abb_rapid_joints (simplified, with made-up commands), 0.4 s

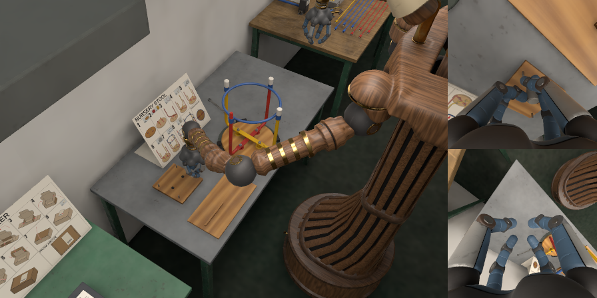R joints 83 88 -84 119 91 -96 -52, 539 -473 389, 0 0 -100, 4 100 0, 40, tips 0 -30 179, 30 0 179, 0 30 179, -30 0 179. L joints 54 73 -108 82 75 -71 26, 709 386 67, -1 0 -100, -99 12 1, 32, tips 0 6 179, -16 -12 154, 0 -45 179, -9 27 173. Torso joints 383. Base. Camera -38 1306 1579, 35 -55 -75, -84 -54 1
T_ROB_R: MoveAbsJ [82.8,87.9,-84.1,118.7,90.7,-96.1,-52.0], v10, fine, tool0;
T_ROB_R: g_MoveTo 40.0;
T_ROB_R: Set_thumb [0.0,-30.1,178.6];
T_ROB_R: Set_index [29.9,0.5,178.8];
T_ROB_R: Set_middle [0.0,29.6,178.6];
T_ROB_R: Set_ring [-29.8,-0.1,179.0];
T_ROB_L: MoveAbsJ [54.2,73.3,-107.9,81.7,75.4,-70.6,25.9], v10, fine, tool0;
T_ROB_L: g_MoveTo 31.6;
T_ROB_L: Set_thumb [0.0,6.1,178.7];
T_ROB_L: Set_index [-15.6,-11.8,153.6];
T_ROB_L: Set_middle [-0.2,-45.1,179.1];
T_ROB_L: Set_ring [-9.5,27.2,172.6];
Set_torso [383.2];
Set_base [0.0,0.0,0.0];

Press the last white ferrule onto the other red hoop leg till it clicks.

T_ROB_R: g_MoveTo 40.3;
T_ROB_R: Set_thumb [0.0,-30.2,178.7];
T_ROB_R: Set_index [30.2,0.5,179.0];
T_ROB_R: Set_middle [0.0,29.7,179.0];
T_ROB_R: Set_ring [-30.1,-0.1,179.2];
T_ROB_L: MoveAbsJ [52.2,72.1,-108.3,81.1,74.2,-69.5,34.5], v80, fine, tool0;
T_ROB_L: g_MoveTo 32.1;
T_ROB_L: Set_thumb [0.0,7.3,179.4];
T_ROB_L: Set_index [-25.6,-0.3,141.9];
T_ROB_L: Set_middle [-0.3,-45.2,179.1];
T_ROB_L: Set_ring [4.8,12.6,166.5];
Set_base [-0.1,0.0,0.0];
